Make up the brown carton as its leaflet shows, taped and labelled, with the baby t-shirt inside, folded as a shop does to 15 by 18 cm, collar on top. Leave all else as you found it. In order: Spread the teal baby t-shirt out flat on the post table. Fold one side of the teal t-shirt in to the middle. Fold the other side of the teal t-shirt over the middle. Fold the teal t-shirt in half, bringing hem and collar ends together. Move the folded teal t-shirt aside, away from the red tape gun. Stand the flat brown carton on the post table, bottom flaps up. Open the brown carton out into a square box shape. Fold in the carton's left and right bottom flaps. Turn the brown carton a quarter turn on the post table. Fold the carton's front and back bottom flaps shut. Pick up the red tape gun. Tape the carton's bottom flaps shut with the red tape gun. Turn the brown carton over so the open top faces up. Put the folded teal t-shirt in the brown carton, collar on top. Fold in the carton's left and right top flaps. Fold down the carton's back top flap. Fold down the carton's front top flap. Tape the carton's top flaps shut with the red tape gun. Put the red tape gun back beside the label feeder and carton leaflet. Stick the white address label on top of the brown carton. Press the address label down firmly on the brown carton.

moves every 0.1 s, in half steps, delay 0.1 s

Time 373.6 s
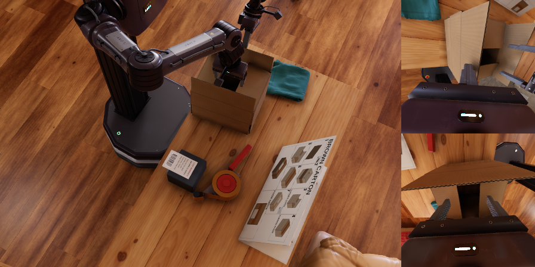C565 R530842462504599513407499537088e467752415 L545838497482587454467450420000e544757600

R496540501
R498534501
R496530499500500500503
R497528499 L498498501
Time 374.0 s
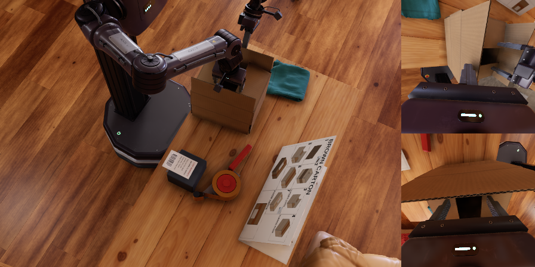C565 R530851462504599513407499537088e468756415 L545838496482587454467450420000e544757600

R496528499
R496524499
R496520499
R497516499
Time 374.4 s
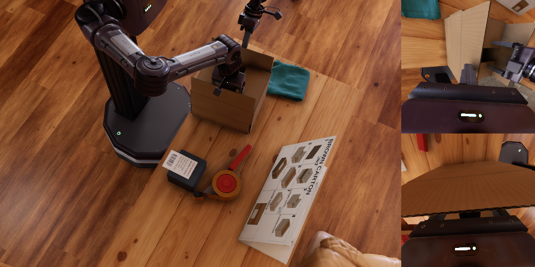C565 R530856462504599513407499537091e469759415 L545838497482587454467450420000e544757600

R497510499
hold
R497502499
hold
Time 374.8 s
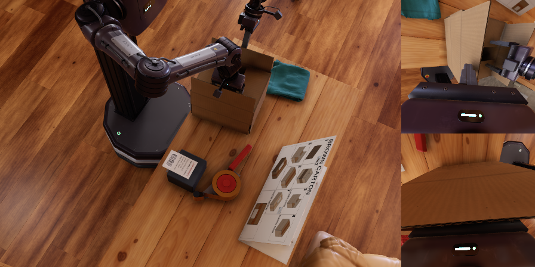C565 R530858462504599513407499537091e470760415 L545838497482587454467450420000e544757600

hold
hold
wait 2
L495498498
hold
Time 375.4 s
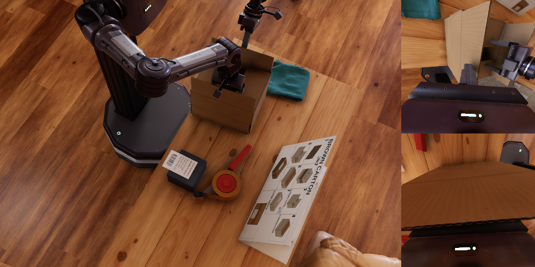C565 R530858462504599513407499537091e470760415 L545838497482587454467450420000e544757600

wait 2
L497498499
L496498495
L495500493
L495500491
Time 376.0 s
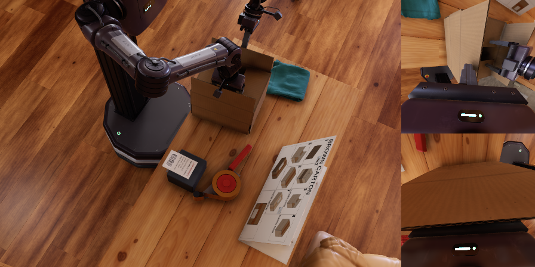C565 R530858462504599513407499537091e470760415 L544838496482587454467450420000e545757599

L494498489
L492498488
L492498488
L492500488
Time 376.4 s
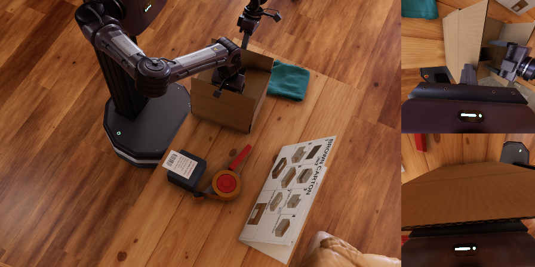C565 R530858462504599513407499537091e470760415 L544838494482587454467450420000e546757597

L492500488
L492500488
L492500488
L492502488
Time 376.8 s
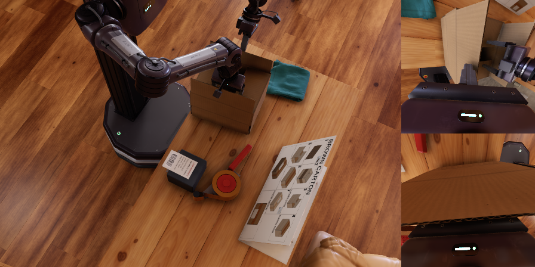C565 R530858462504599513407499537091e470760415 L543838491482587454467450420000e546757595

L492502488
L492504488
L494504487498500501500
L494506487
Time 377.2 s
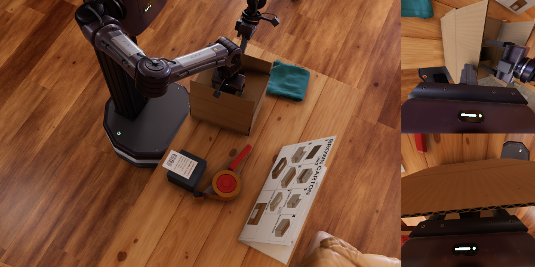C565 R530858462504599513407499537091e470760415 L542838489482587454467450420000e547757593

L492506490
R498500501 L492508490
L492510490498500501500
L492510490
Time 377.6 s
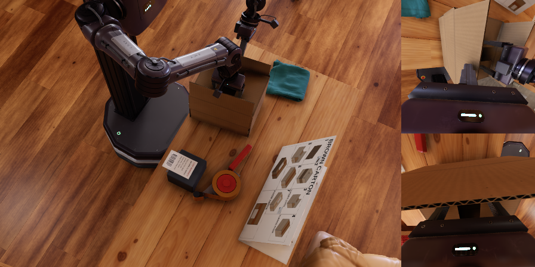C565 R530858462504599513407499537091e470760415 L541839487482586453467449420000e548758592

L492512490
L492512490500500500500
L492512490
L492512490500500500500
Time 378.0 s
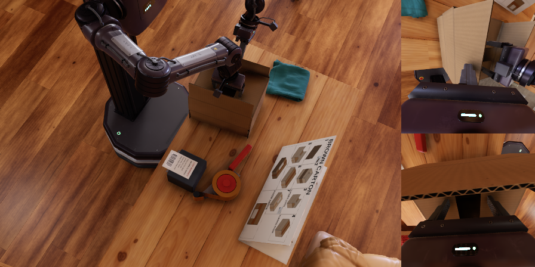C565 R530858462504599513407499537091e470760415 L540840486482586452468448421000e548758591

L492514490
L492514490501500502500
L492514490
L492514490500500500500
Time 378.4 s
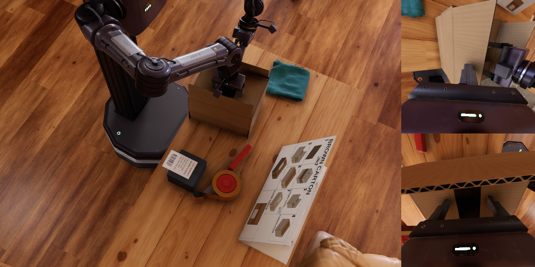C565 R530858462504599513407499537091e470760415 L540842483481585451468447421000e549759589

L498498501
L500498506
hold
hold
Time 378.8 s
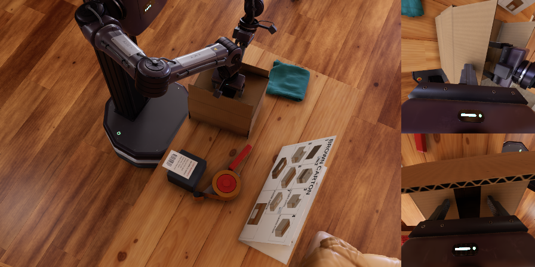C565 R530858462504599513407499537091e470760415 L540842483481585451468447421000e549759589

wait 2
L496504499
L495504498498500501500
L492506496497498503500
L491508493495496504500
L488510491495496504500
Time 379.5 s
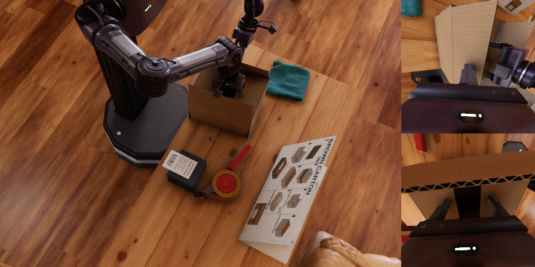C565 R530858462504599513407499537091e470760415 L539842483481584449470445422000e549761591

L488510491495496504500
L488512491497498503500
L488514491497500503500
R497500499 L489516493496500501500
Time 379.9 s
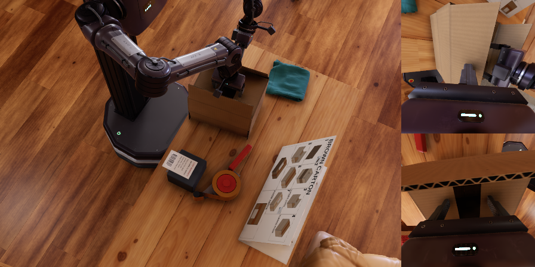C565 R530858462504599513407499537091e470760415 L538843481480581444473441424000e549763591

L490518495496500501500
L490520495499500503500
L492522494499500503500
L492522494498500501500
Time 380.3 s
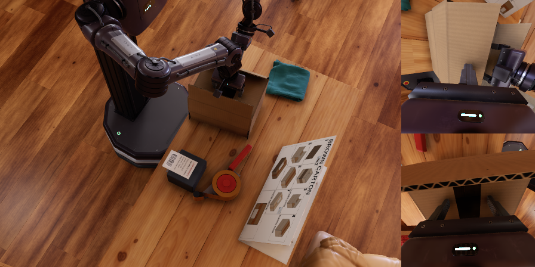C565 R530858462504599513407499537091e470760415 L538845479479578441474438426000e549765591

L492522496498500501500
L496518499
L496516501
hold
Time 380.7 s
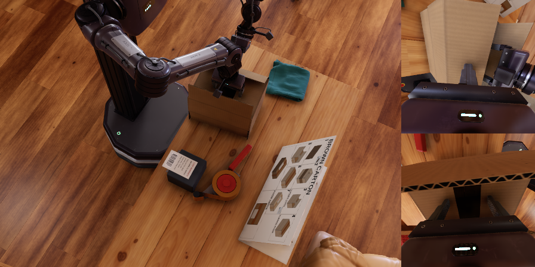C565 R530858462504599513407499537091e470760415 L537847478479576439474435428000e549767591

hold
hold
R497494499500500500497
R497488497
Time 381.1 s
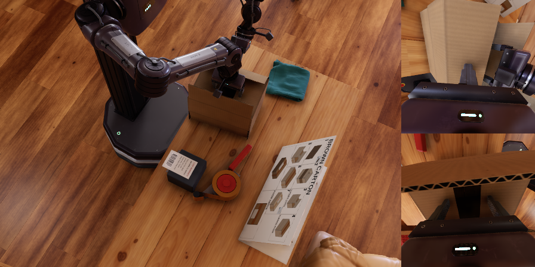C565 R530858462504599513407499537091e469760415 L537848478479576439475435428000e549767591

R497478497502498499500
R497468497504498499500
R496460495504498499497
R495458493504496499500
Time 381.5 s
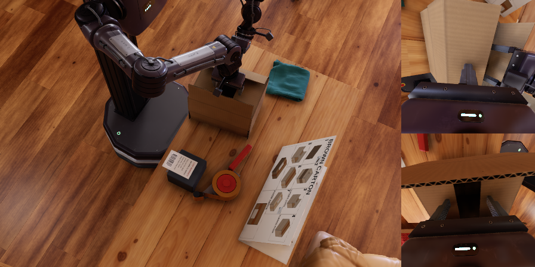C565 R530851461504599515407499536085e467757413 L537848478479576439474436428000e549767591

R495456493504496499497
R495454493506498498500
R495456493506498498497
R495458491504496499500
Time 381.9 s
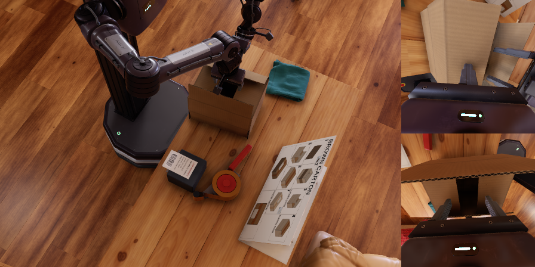C565 R529842460505598519406499534079e463754411 L537848478479577439474436428000e549767591

R494460487504498499497 L496510501
R493460486506500498500e478480493 L496510499
R492460482506500498497 L496512499
R491462480506500498500 L495512498
